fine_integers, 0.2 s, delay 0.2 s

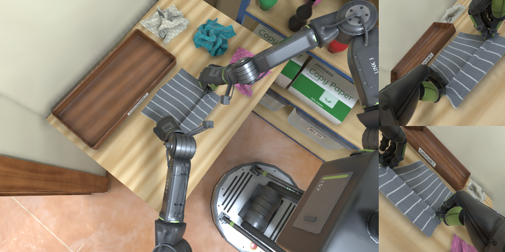R 531 -168 43, -6 3 -100, 98 17 -5, 0, tips 15 43 125, 23 48 125, 4 50 126, -12 47 122, -27 49 110. L 537 37 42, -7 0 -100, -94 34 6, 0, tips 15 -44 122, 21 -57 125, 4 -53 124, -13 -51 122, -28 -52 110. Base. Camera 375 176 933, 14 -21 -97, -81 -59 1
53052,-16845,4333,-19819,-23573,214,0,1465,4270,12491,2297,4838,12496,395,4982,12631,-1242,4651,12177,-2713,4898,10966,53701,3658,4197,17687,-25273,-573,0,1473,-4410,12228,2059,-5655,12518,387,-5329,12382,-1267,-5094,12157,-2794,-5223,10951,0,0,0

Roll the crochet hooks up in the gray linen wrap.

53359,-16852,4055,-19720,-23441,575,2,1595,5852,11864,2050,3951,12107,462,4266,12269,-1241,4644,12177,-2704,4895,10966,54057,3661,3936,17580,-25116,-850,59,1622,-5185,11931,2012,-4835,12211,397,-5208,12312,-1268,-5087,12158,-2788,-5218,10952,1,-21,2
